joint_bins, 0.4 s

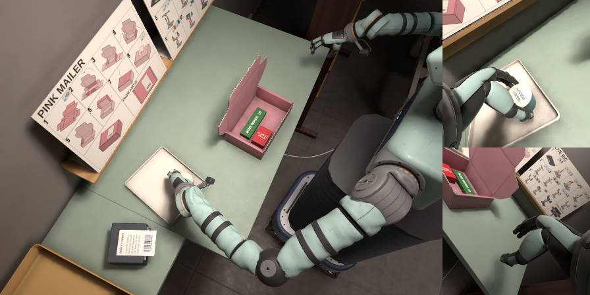R joints 7 66 -13 134 64 -66 45, 398 -256 149, 16 7 -98, 89 41 17, 49, tips 13 8 104, 18 70 106, 3 70 105. L joints 25 63 -30 79 95 -46 19, 524 396 42, -1 -34 -94, -100 2 0, 60, tips 13 -3 104, 18 -75 105, 4 -76 105. Torso joints 300. Base. Camera 215 633 1178, 23 -33 -92, -81 -59 1

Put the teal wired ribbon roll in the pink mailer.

128 128 128 128 128 128 128 158 128 128 128 128 128 128 128 128 128 127 125 128 124 128 130 123 113 128 122 128 128 133 128 128 133 128 128 128 128 128
